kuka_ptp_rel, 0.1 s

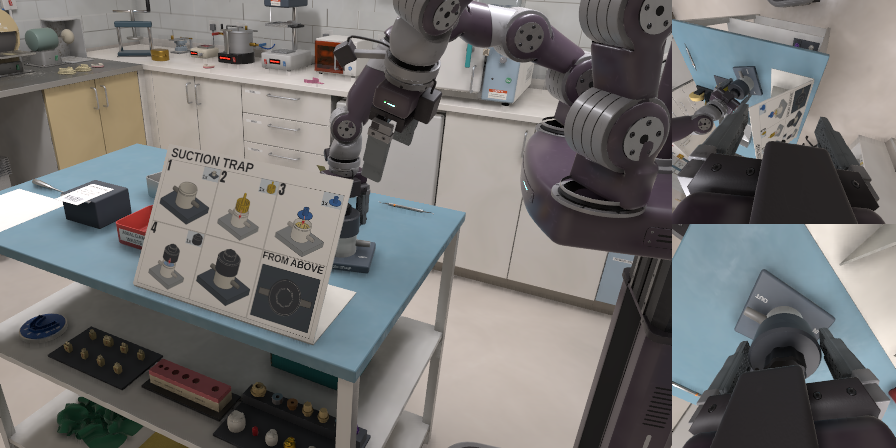R joints -17 59 9 81 -1 31 -119, 510 -49 93, 1 0 -100, 69 73 0, 94. L joints 29 9 -4 126 28 51 120, 367 265 370, 20 -31 -93, 25 93 -26, 94. Torso joints 853. Base. Camera 253 1008 613, 22 -87 -43, -97 -26 3

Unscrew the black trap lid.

R: PTP_REL {A1 0.03, A2 -0.28, A3 0.34, A4 0.04, A5 0.08, A6 -0.28, A7 11.25}
